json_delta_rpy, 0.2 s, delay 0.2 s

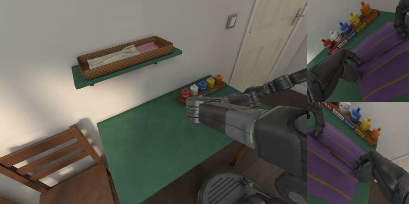R 372 -319 763, 1 5 -100, 100 5 1, 5, tips 16 38 122, 23 58 124, 6 58 123, -10 41 58, -22 41 53. L 378 -130 765, 1 -5 -100, -100 9 -1, 29, tips 15 -25 124, 24 -67 125, 6 -70 126, -9 -40 65, -21 -39 59. Base. Camera 47 490 1416, 69 -30 -66, -48 -87 -10

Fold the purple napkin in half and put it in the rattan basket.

{"right": {"position": {"x": 0.1, "y": -0.4, "z": 0.4}, "grip": 0.28, "thumb": {"thumb_x": -0.2, "thumb_y": -2.9, "thumb_z": 0.3}, "index": {"index_x": 0.2, "index_y": 2.3, "index_z": -0.2}, "middle": {"middle_x": 0.9, "middle_y": 2.4, "middle_z": 0.3}, "ring": {"ring_x": 0.0, "ring_y": -0.5, "ring_z": 1.8}, "little": {"little_x": -0.4, "little_y": 0.6, "little_z": 1.2}}, "left": {"position": {"x": -0.2, "y": 0.1, "z": 0.3}, "grip": 0.09, "thumb": {"thumb_x": -0.4, "thumb_y": 5.3, "thumb_z": 1.2}, "index": {"index_x": 0.5, "index_y": -2.2, "index_z": 0.3}, "middle": {"middle_x": 0.0, "middle_y": -1.2, "middle_z": 0.3}, "ring": {"ring_x": 0.0, "ring_y": 0.0, "ring_z": 1.1}}}
